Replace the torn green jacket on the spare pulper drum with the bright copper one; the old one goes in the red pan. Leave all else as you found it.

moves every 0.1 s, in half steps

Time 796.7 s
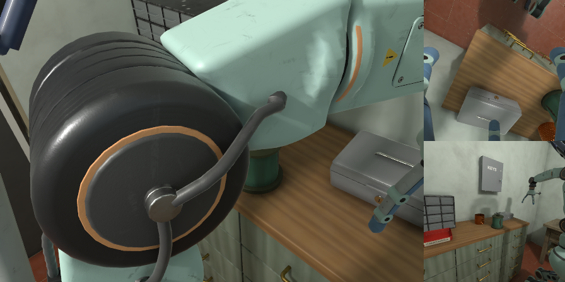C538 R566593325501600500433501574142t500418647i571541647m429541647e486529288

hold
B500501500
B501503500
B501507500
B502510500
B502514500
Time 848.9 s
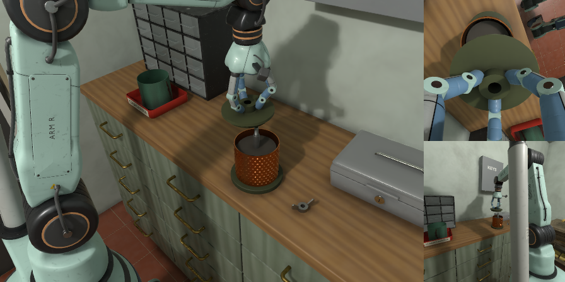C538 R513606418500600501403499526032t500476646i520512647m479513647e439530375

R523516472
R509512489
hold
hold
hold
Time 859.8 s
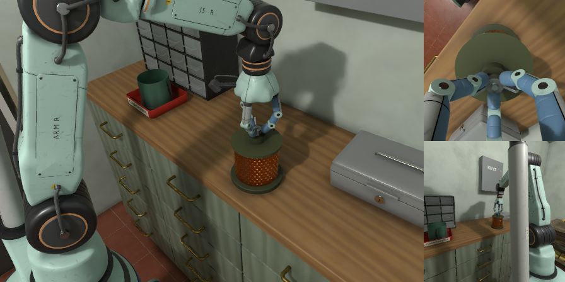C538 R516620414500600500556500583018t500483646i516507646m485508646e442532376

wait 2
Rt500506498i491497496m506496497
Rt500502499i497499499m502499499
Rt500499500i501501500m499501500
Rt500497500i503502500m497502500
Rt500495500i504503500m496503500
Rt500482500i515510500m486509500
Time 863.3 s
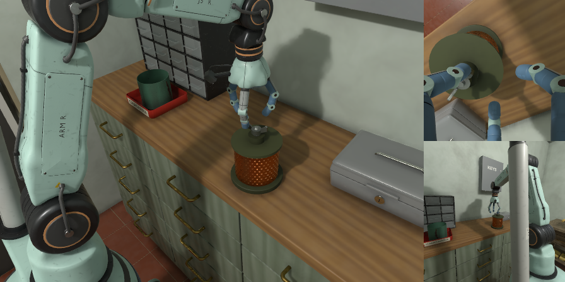C538 R514618427500600499531501595064t500458647i534520646m467519646e443532379

R539502535501492501500
R551502513501492499500t500504500
R550500486501490499500
R539500463500490500500t500504500
R514502448500490500500
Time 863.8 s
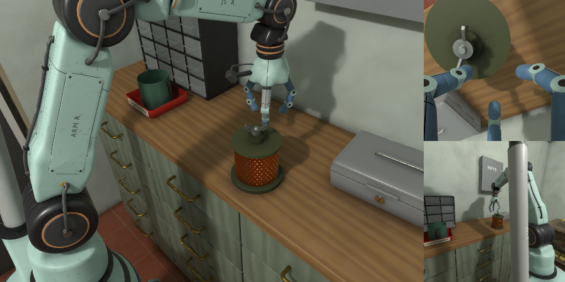C538 R525618425500600500523500597060t500463646i534520646m467519646e452536383

R489500447501490499500
R463500455500490500500t500498500
R447500476500490500500t500497500
R443500504500492500500t500496500
R450500528500492500500t500496500
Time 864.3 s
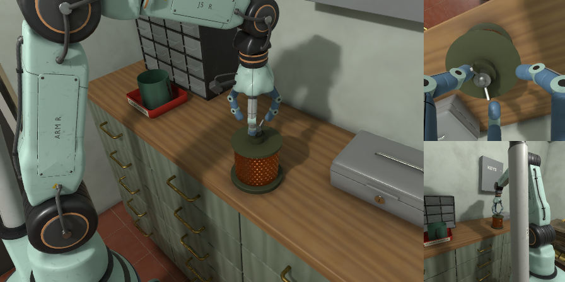C538 R514618419500600500514499599062t500461646i534520646m467519646e442532377

R469500546499490501500
R492502555499490501500t500499500
R520502550500492500500
R540500536501492501500t500503500
R551500510501492501500t500504500
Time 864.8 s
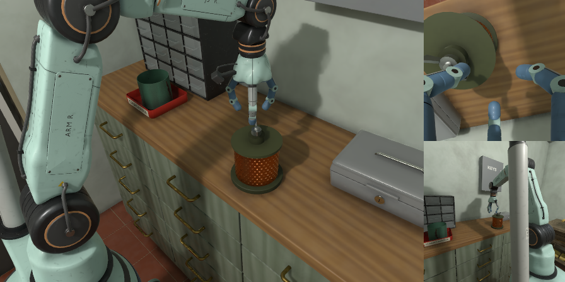C538 R516618430499600500506500600064t500458647i534520646m467519646e447534382

R551502484501490499500t500505500
R536502463501490499500t500504500
R514500448501490499500
R487500446500490500500
R463500455500490500500
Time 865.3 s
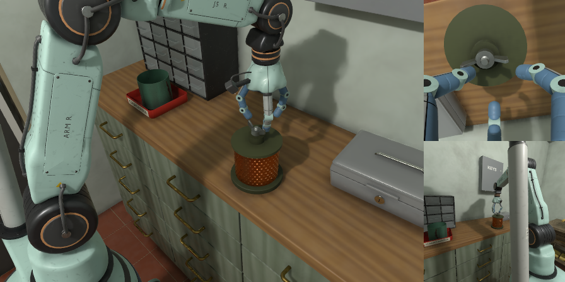C538 R520619419499600500497500600059t500465646i534520646m467519646e448534380

R445500477500490500500t500496500
R441500501499492499500
R450500528499492501500t500496500
R468500547499490501500
R496502554500490500500
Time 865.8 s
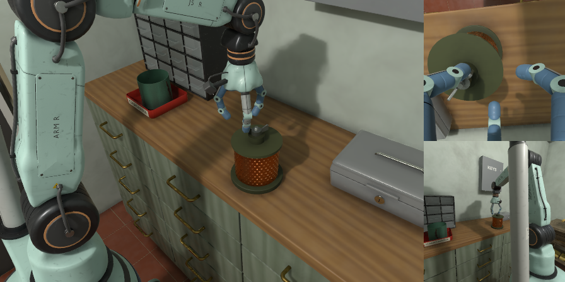C538 R509619425500600499487501599064t500457647i534520646m467519646e440531377

R520502550500492500500t500502500
R540502531501492501500t500504500
R552500511501490501500
R549500484501490499500t500504500
R536500460501490499500t500502500
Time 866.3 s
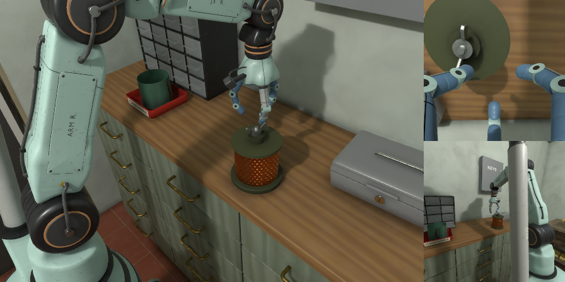C538 R519619428500600500479500598060t500463647i534520646m467519646e448535382

R513500447501490499500
R490502446500492500500
R474502461500492500500t500497500
R471500481500494500500
R480500494t500496500
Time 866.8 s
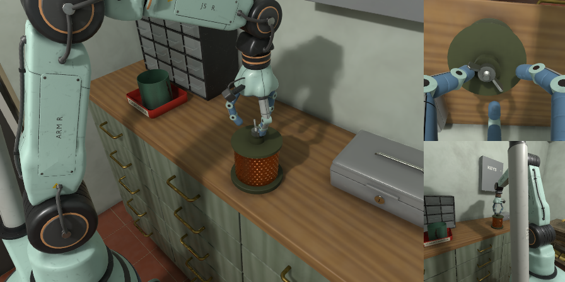C538 R516619418500600500472500596061t500463646i534520646m467519646e443532377

Rt500497501
Rt500497501
hold
Rt500505500i496498500m504498500
R500500497500504500500
R502502496500508500500t500506499i496498500m504498500
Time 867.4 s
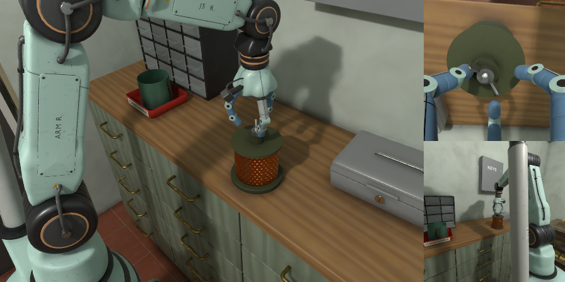C538 R515619417500600500473500596057t500462647i531518646m469518646e442532377

R502504496500514500500t500506499i496498500m504498500
R502506496500518500500t500506499i496498500m504498500
R503506494500522500500t500505500i496498500m504498500
R503504494500526500500t500505500i497498500m504498500
R500504494500530500500t500505500i497497500m504498500
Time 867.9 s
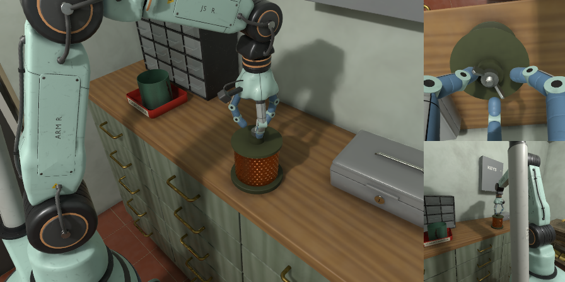C538 R516620416500600500491500600045t500469647i526516646m474515646e443532377

R500504494500532500500t500505500i497498500m504498500
R500504494500532500500t500505500i497498500m504498500
R500504494500532500500t500505500i496498500m504497500
R499502496500532500500t500505500
R499502499499532501500t500505500i496498500m504497500
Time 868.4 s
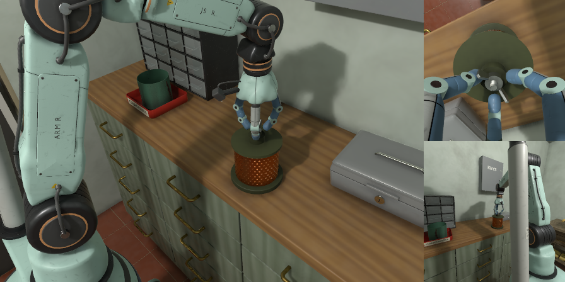C538 R516621414500600500521500598033t500476647i522513646m480512646e442532376

R500502500499532501500t500505500i496498500m504498500
R500500500500532500500t500506499m504498500
R499500501500532500500t500506499i496498500m504498500
R499500501500532500500t500506499i496498500m504498500
R500500503500532500500t500506499i496498500m504498500
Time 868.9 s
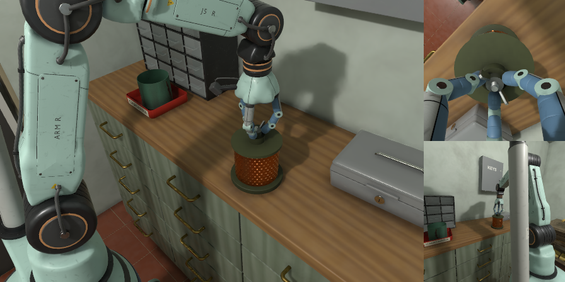C538 R516621414499600500549500587023t500480647i517510646m484509647e443532376

R500500503500534500500t500506499i499499500m499500500
R499500501500546500500t500506500i501500500
R499500501500562500500t500507500
R500500503499586499500t500505497i494496497m508496497
R501500504499606499500t500512493i483490492m517490492
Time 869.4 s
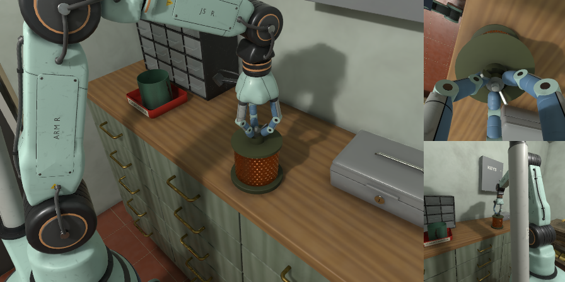C538 R516621414500600500587500549021t500483648i517510647m484509647e442532376

R503502503500616500500t500519488i475486485m524486485
R501500501500618500500t500521488i476486484m524487484
R500500503500608500500i477487485m523487485
R500500503500596500500
R500500503500588500500t500520489m521486486
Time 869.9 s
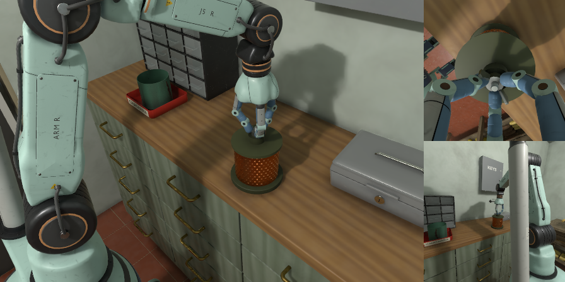C538 R516621414500600500588500452017t500484647i515508646m488509646e442532376

R501500504500578500500
R504500504500568500500
R504500504500558500500i474489485m517484487
R506500506500550500500
R507500507500538500500i471492484m514483488
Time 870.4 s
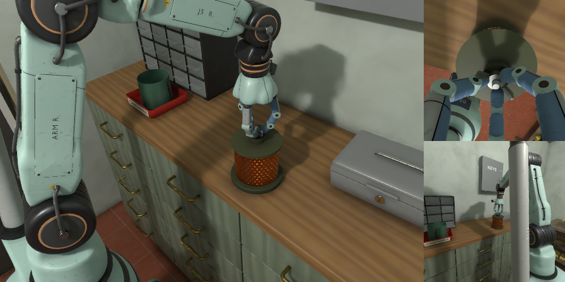C538 R515621413500600500546500411017t500484646i520506647m491509645e442531376

R508500506500522500500
Rt501519489i469493483m511489492
hold
R511500506501502499500t501518489i468493483m510489493
R513500505501498499500t501514492i477491488m508492495
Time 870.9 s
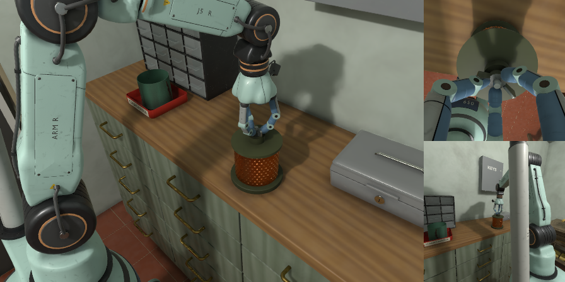C538 R515621414500600499539499408015t500485646i521506647m492506643e442531376

R513498505501482499500t500505498i491498497m503497498
R513494505503466500500t500499500i501500500m499501500
R510480504503474500500t500497500i503501500m498502500
R507458504t500495500i506502500m497504500
R507432504501498499500t500483499i513510500m484510502
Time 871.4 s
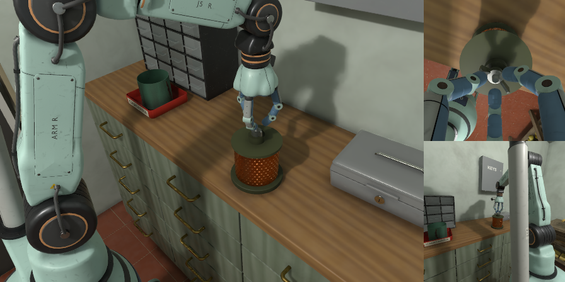C538 R516615414500600500555500416023t500480647i524508647m489508643e441531376

R503418500t500470499i520516500m473515503
R496412490t500466500i527520500m465519503
R489416477t500465499i530520499m464520501
R480432456t500477500i520513499
R471450434m485508499
